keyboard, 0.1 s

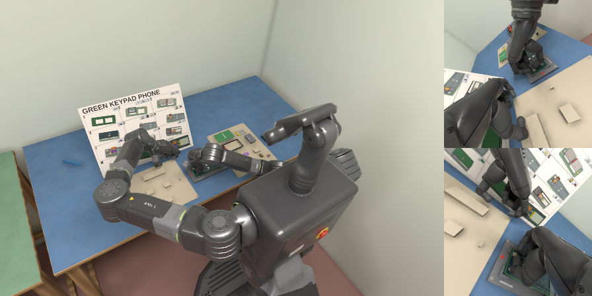R -33 1004 778, -1 100 -1, -51 1 86, 4, tips 17 33 106, 18 60 108, 6 43 72, -10 41 64, -22 41 57. L -154 983 785, 0 100 0, -79 0 -61, 29, tips 16 -16 107, 16 -78 108, 6 -44 74, -10 -40 66, -22 -39 60. Base. Camera 1015, 6 74 67, 100 -9 0

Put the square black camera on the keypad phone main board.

R> d2 r4 w1 ring 0 0 1
